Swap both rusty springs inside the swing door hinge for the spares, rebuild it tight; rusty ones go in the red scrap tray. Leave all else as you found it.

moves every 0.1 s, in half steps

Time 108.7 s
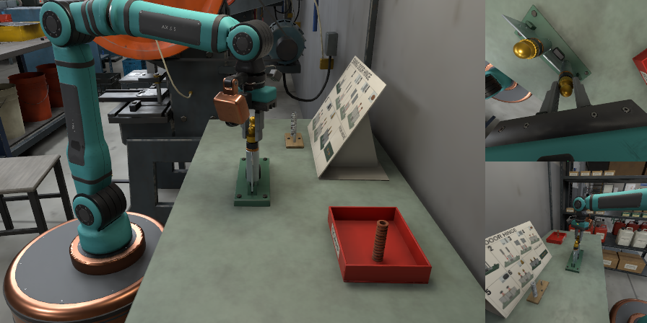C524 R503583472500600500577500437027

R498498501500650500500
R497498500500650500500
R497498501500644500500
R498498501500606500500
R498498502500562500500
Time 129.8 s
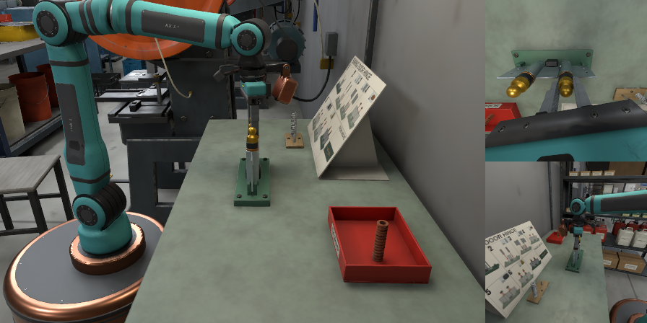C524 R505583493500600500484500599027

R496498501498348500500
R497498501499348502500
R497498501499348502500
R497498500499348501500
R497498502498348501500
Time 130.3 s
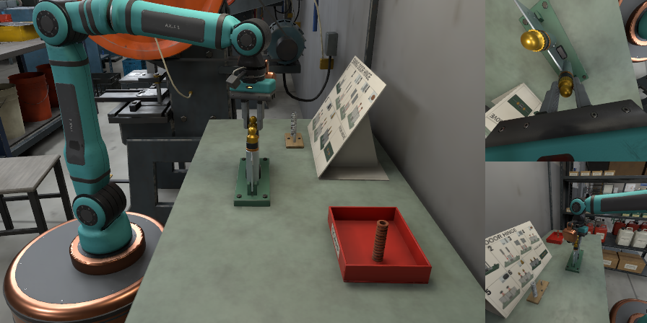C524 R505583493500600500404500527027

R496498501498350501500
R498498500498350500500
R498498500498348500500
R498498501500348500500
R497498501499372502500
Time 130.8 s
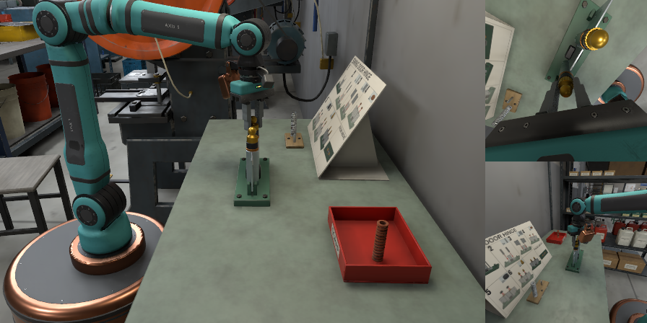C524 R505583493500600500428500431027

R497498500499418502500
R498498501498460501500
hold
hold
hold
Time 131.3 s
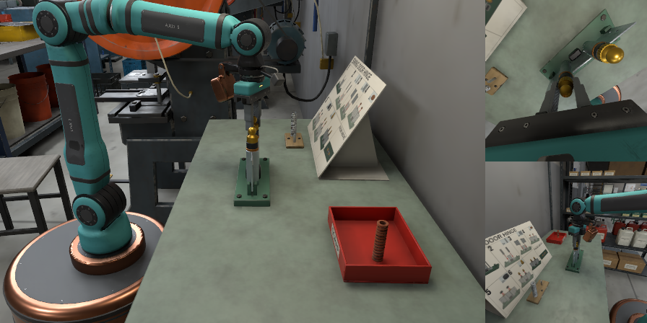C524 R505583493500600500448500415027

R498498501500500500510
R498498501500500500509
hold
hold
R498496501498508501500
R498496501500546500500
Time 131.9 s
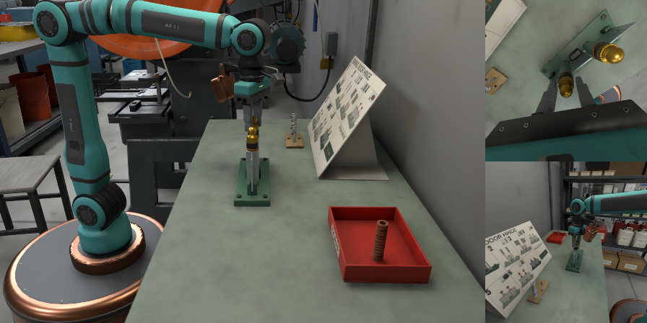C524 R505583493500600500448500415036

R498498501500590500500
R497498499499628498500
R497498500499644499500
R497498500500650500500
R497498501501650498500
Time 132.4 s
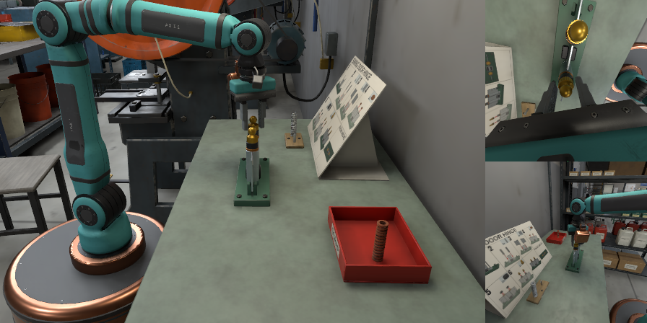C524 R505583493500600499406500466036

R498498501500652498500
R498498502500652498500
R498496502500652500500
R498498501502652499500
R498498501502652499500
